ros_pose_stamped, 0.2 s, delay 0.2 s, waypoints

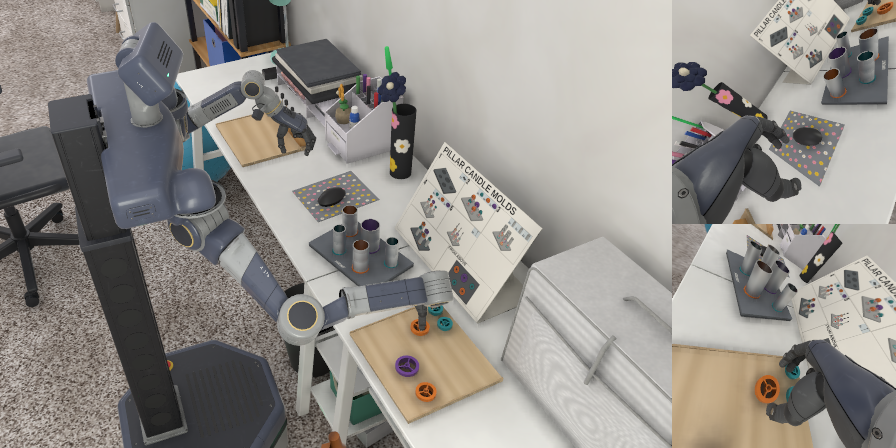R 561 -349 70, 0 0 -100, 42 91 0, 57, tips 15 10 125, 23 82 125, 7 82 125, -10 40 66, -21 39 59. L 451 302 176, 0 -1 -100, -90 43 0, 55, tips 15 -12 125, 24 -82 125, 6 -81 125, -10 -40 66, -22 -39 59. Base. Camera -19 -1336 1323, 26 72 -65, 94 -35 -1
right_pose: {position: {x: 0.5608, y: -0.3487, z: 0.0705}, orientation: {x: 0.215, y: 0.977, z: -0.001, w: 0.002}}
right_gripper: {position: 0.0571}
right_thumb: {thumb_x: 0.0150, thumb_y: 0.0103, thumb_z: 0.1246}
right_index: {index_x: 0.0234, index_y: 0.0825, index_z: 0.1254}
right_middle: {middle_x: 0.0067, middle_y: 0.0823, middle_z: 0.1251}
right_ring: {ring_x: -0.0098, ring_y: 0.0400, ring_z: 0.0661}
right_little: {little_x: -0.0214, little_y: 0.0386, little_z: 0.0592}
left_pose: {position: {x: 0.4507, y: 0.3020, z: 0.1761}, orientation: {x: 0.533, y: -0.846, z: 0.002, w: 0.002}}
left_gripper: {position: 0.0547}
left_thumb: {thumb_x: 0.0150, thumb_y: -0.0117, thumb_z: 0.1246}
left_index: {index_x: 0.0242, index_y: -0.0816, index_z: 0.1255}
left_middle: {middle_x: 0.0063, middle_y: -0.0812, middle_z: 0.1252}
left_ring: {ring_x: -0.0098, ring_y: -0.0399, ring_z: 0.0659}
left_little: {little_x: -0.0215, little_y: -0.0387, little_z: 0.0594}
base: {forward: 0.0000, left: 0.0000, turn_left: 0.000}

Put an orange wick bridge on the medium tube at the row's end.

right_pose: {position: {x: 0.5609, y: -0.3496, z: 0.0704}, orientation: {x: 0.215, y: 0.977, z: -0.001, w: 0.001}}
right_gripper: {position: 0.0570}
right_thumb: {thumb_x: 0.0150, thumb_y: 0.0104, thumb_z: 0.1246}
right_index: {index_x: 0.0243, index_y: 0.0827, index_z: 0.1255}
right_middle: {middle_x: 0.0066, middle_y: 0.0824, middle_z: 0.1250}
right_ring: {ring_x: -0.0098, ring_y: 0.0399, ring_z: 0.0660}
right_little: {little_x: -0.0210, little_y: 0.0391, little_z: 0.0587}
left_pose: {position: {x: 0.4416, y: 0.3290, z: 0.1621}, orientation: {x: 0.537, y: -0.843, z: 0.001, w: 0.002}}
left_gripper: {position: 0.0552}
left_thumb: {thumb_x: 0.0151, thumb_y: -0.0118, thumb_z: 0.1246}
left_index: {index_x: 0.0242, index_y: -0.0823, index_z: 0.1255}
left_ring: {ring_x: -0.0099, ring_y: -0.0399, ring_z: 0.0660}
left_little: {little_x: -0.0209, little_y: -0.0393, little_z: 0.0595}
base: {forward: -0.0001, left: 0.0000, turn_left: 0.000}
